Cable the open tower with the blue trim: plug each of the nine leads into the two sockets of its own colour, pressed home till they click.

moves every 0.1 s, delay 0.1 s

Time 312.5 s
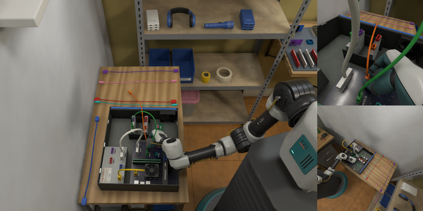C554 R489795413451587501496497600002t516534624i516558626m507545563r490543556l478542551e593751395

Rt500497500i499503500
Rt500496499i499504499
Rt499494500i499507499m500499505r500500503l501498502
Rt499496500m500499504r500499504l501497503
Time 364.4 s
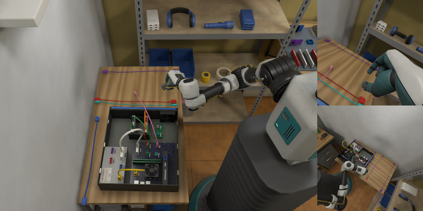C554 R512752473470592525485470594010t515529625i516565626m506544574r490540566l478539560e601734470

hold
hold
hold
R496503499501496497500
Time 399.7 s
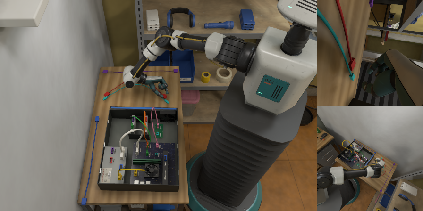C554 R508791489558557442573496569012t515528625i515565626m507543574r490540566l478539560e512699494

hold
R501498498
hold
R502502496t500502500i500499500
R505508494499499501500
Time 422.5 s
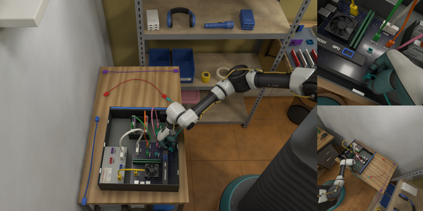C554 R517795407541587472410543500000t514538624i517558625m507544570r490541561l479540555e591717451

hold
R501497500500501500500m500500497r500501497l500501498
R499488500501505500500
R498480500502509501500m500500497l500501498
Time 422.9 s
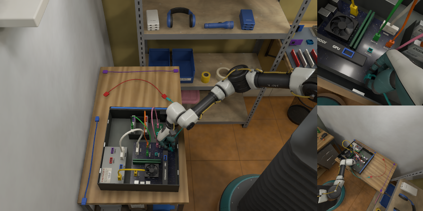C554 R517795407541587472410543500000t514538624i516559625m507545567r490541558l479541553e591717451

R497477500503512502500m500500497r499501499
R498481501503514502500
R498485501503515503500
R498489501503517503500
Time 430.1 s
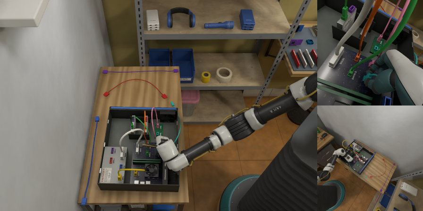C554 R499794402479597491509511599000t513538624i516559625m507545563r490542557l478542551e584733400

hold
hold
R502505499t504525489i504476489r500501499
R502507499t507535481i507466481
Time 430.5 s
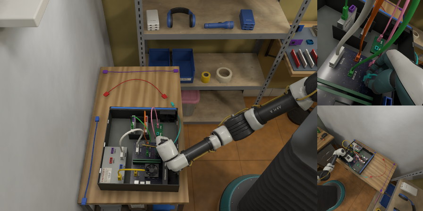C554 R499794401479597491509511599000t513538624i516558625m507545563r490542556l478542551e584733400

R502509499t507536480i507465480
R502511499
R502512498
R503514498
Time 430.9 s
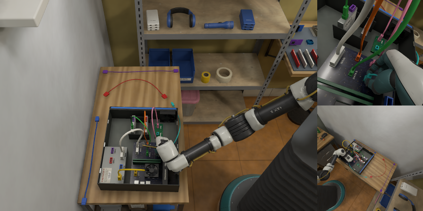C554 R499795401479597491509511599000t513538623i516558625m507545563r490543556l478542551e584733399

hold
hold
hold
R503508498
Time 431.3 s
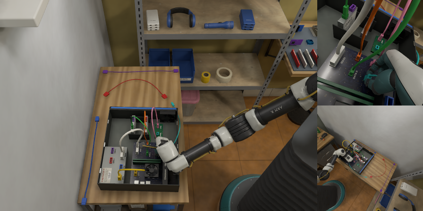C554 R499795401479597492509510599000t513537624i516557624m507545562r490543556l478542551e584732398

R503504498
R503502498
R503499498t507537481i507467481
Rt505528488i505475488m500500502r500499502l500499501
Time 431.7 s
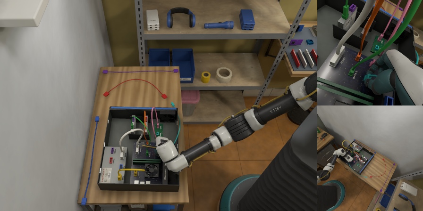C554 R499795401479597492509510599000t513537624i516557624m507545563r490543556l478542551e584733399

Rt503508497i501492497m500499507r500499503l501499503
Rt502494500i499505500m500497508r500498508l501498507
Rt502492501i499506501m499500509r500499505l500499504
R502500499t502492501i499506501m499501507
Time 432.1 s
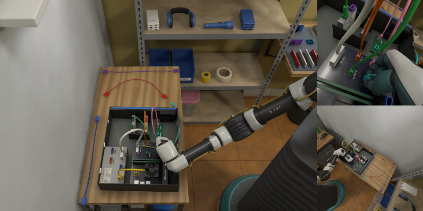C554 R499795401480598492509510599002t514534624i516560625m507542569r490541562l479540556e585733399

R502499500t501496501i500504501m499502506r500500502l500500502
R502496500t500499500i500501500m500501505r500500503
R501493500t500501500i500499500m500501504r500500503
R501487500r500500503l501500501
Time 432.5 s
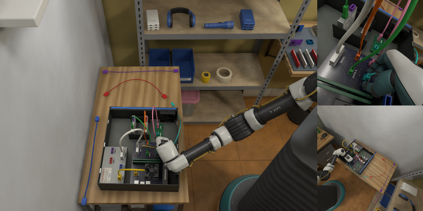C554 R499794401480598491509511599010t515529625i515565626m506543575r490541565l478539558e585733400

R501481500r500499501l501500501
R501474500m500501500
R501469500m500500498
R501466501
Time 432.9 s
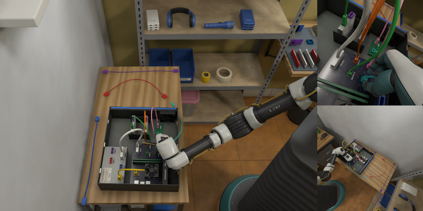C554 R499786401480598491509511599009t515530625i515564626m506544577r490540566l479539559e585733402

R501466500m500499498
R501466500
R501468500
R501479500
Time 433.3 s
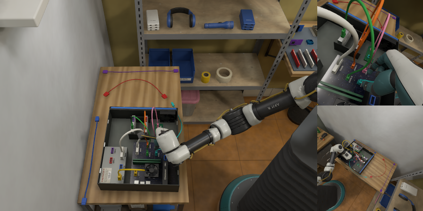C554 R499773401480597491509511599009t515530625i515564626m506544575r490540566l479539559e583732406

hold
hold
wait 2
R502490495501497500500t500498500i500502500
R504483492502492500500
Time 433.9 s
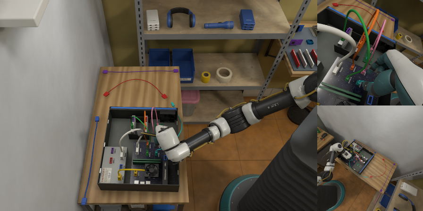C554 R499770401480598491509511599009t515530625i515564626m506543575r490540566l479539559e582731407

R508488491503484500500
R513500495505477499500
R516507496507473499500
R519509497508471499500
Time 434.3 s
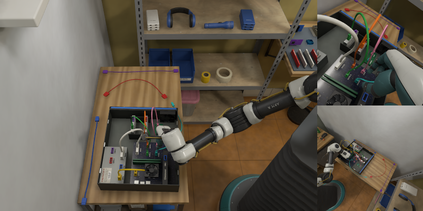C554 R502767398482598492488506599011t515528625i516565626m506543575r490540566l479539559e586734410

R523509496508469499500
R525508495509469498500
R526505494509470498500
R529504494510470498500
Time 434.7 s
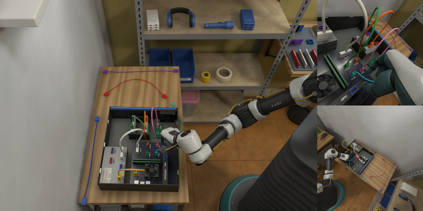C554 R510771397487599497448496585012t515528625i516565626m506543575r490540566l479539559e597739420

R531502494510469499500
R532501494510470499500
R534499494510470498500
R535497494511471498500
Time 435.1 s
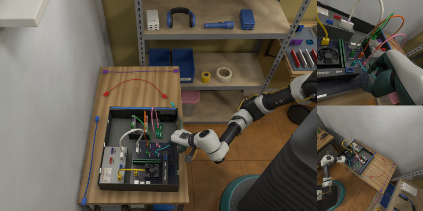C554 R522772395488599506417487554012t515528625i516565626m506543575r490540566l479539559e609742431

R535494495511472499500
R533493495509475500500
R527493496507480500500
R519494496505486500500
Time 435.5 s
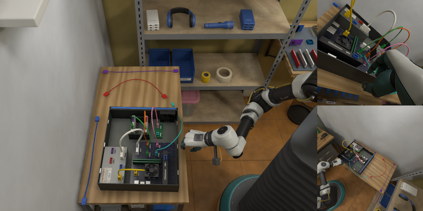C554 R536771394485598516403482515012t515528625i516565626m506543575r490540566l479539559e620741442

R509496497503492500500
hold
hold
hold
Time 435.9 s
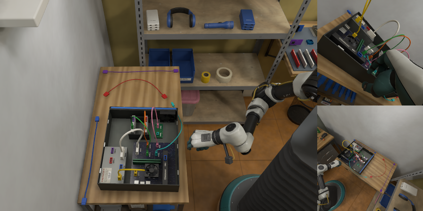C554 R541769393482597518402482501012t515528625i516565626m506543575r490540566l479539559e624739446

hold
hold
R501499498
R500500497
hold
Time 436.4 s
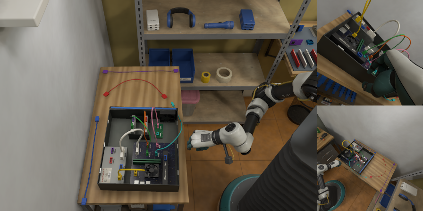C554 R541769393482597518402482501012t515528625i516565626m506543575r490540566l479539559e624739446

hold
hold
B499498498
B498493494
B496486487
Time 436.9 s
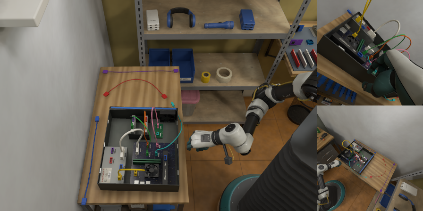C554 R541770393482597518402482501012t515528625i516565626m506543575r490540566l479539559e624740446

B494478480
B492471473
B490465469
B489461465
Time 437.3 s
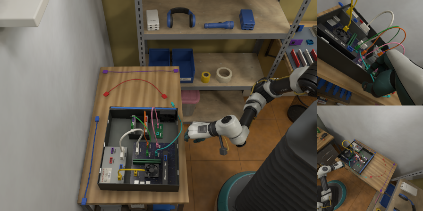C554 R538770407483597519402482506012t515528625i516565626m506543575r490540566l479539559e624739456

B488460464
B488460463
B488461465
B489464467
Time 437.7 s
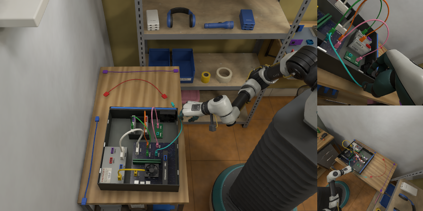C554 R534770437486597520403482517012t515528625i516565626m506543575r490540566l479539559e625739475

B491469471
B493475476
B495481483
B497489490
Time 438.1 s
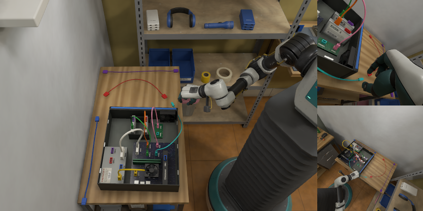C554 R534770461487597521405482525012t515528625i516565626m506543575r490540566l479539559e628740491

hold
hold
hold
hold
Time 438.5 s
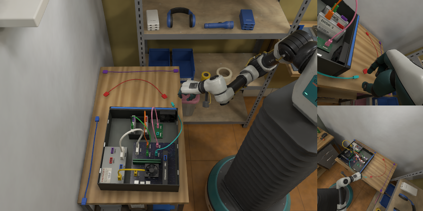C554 R534770465487597522405482526012t515528625i516565626m506543575r490540566l479539559e628740494

hold
hold
hold
hold
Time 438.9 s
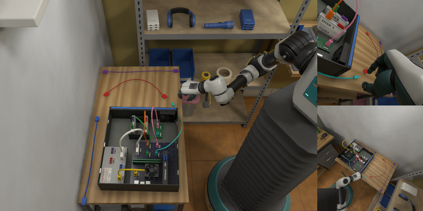C554 R534770465488597522405482526012t515528625i516565626m506543575r490540566l479539559e628739495

hold
R498501501503496500500
R496504505505492499500
R494507510509487498500
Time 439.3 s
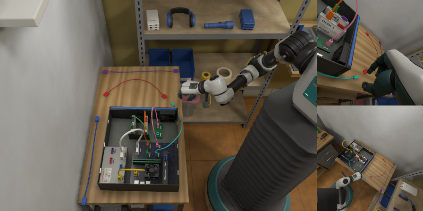C554 R534770465487596523405482525012t515528625i516565626m506543575r490540566l479539559e628739495

R492509513511483497500
R491511516513479496500
R492512517514477496500
R493512516514476495500
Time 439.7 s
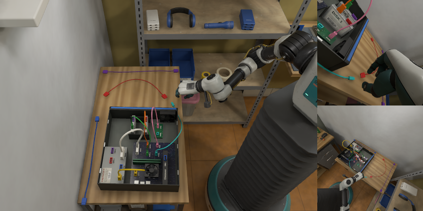C554 R530774471484593534401484499012t515528625i516565626m506543575r490540566l479539559e626731505

R493512515514476495500
R492515513512479496500
R492519510510483497500
R494519504505490498500
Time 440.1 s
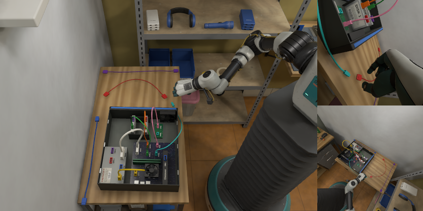C554 R527779479477586545407493465012t515528625i516565626m506543575r490540566l479539559e622720514

R496517498
R498511496
R499503496500500500500
hold
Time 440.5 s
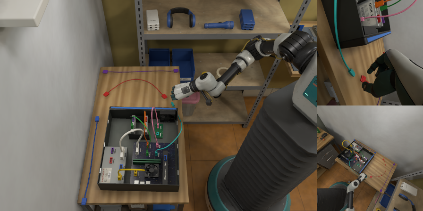C554 R525787480475585547410497457012t515528625i516565626m506543575r490540566l479539559e624726510

hold
R498505499t500503499i500498499
R496513499500501500500t500502500i500499500
R494520498
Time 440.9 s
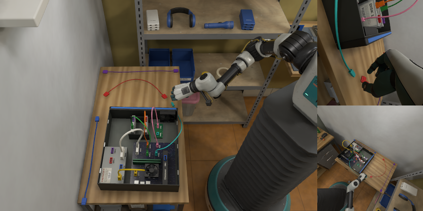C554 R525787480474585547410497457011t515528625i516565625m506543575r490540566l479539559e624727509

R493523497
R494523496
R496520496
R497515496
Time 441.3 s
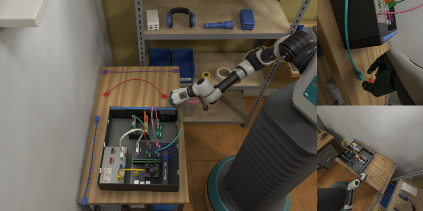C554 R522797479475585547410497457009t515530625i516564626m506543574r490540566l479539559e626735500

R498510497
R499505498
R500502499500500499500
hold
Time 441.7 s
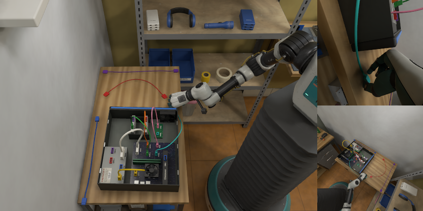C554 R521801478475585547410497457010t513529625i516564626m506543574r490540566l479539559e626739495

hold
Rt503501500
R500502500i499499500
R500503500t504501499
hold
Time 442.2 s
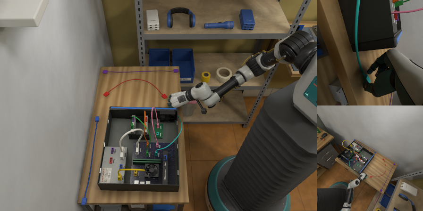C554 R521802478475585547410497457010t513529625i515564626m506543574r490540566l479539559e625739495

Rt504507500i501494500
R501503501500501500500t502505500
R501504501t502505500i501494500
Rt502506500i501492500
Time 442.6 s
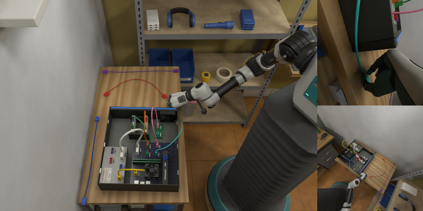C554 R521801478475585547410497457006t513531625i515561626m506543574r490540566l479539559e625739495

Ri501492499
Rt501505500i501491499
Rt502504498i502491497
Rt502508497i502486495m500500497r500501498l500500498
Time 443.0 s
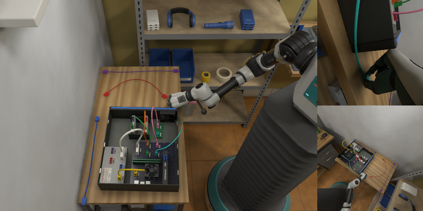C554 R521801477474584547410496457002t514534625i515559627m506543574r490540566l479539559e625739495

R502504502t503510496i503484494r500500497
Rt502509497i503485495m500500497r500500497l501500497
Rm500500497r500500497
Rm500500497r500500497l501501498
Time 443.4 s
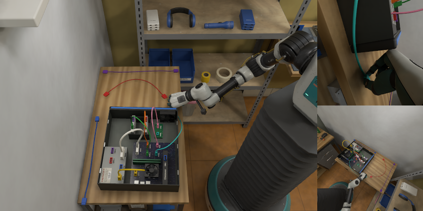C554 R520801477474584547410496457000t514535624i516558627m506543571r490540564l479539557e625739495

Rm500500497r500500497l500500498
R503504502500500498500
R505503503499495497500i502485495m500500497r500500497l500500498
R506502504499490496500
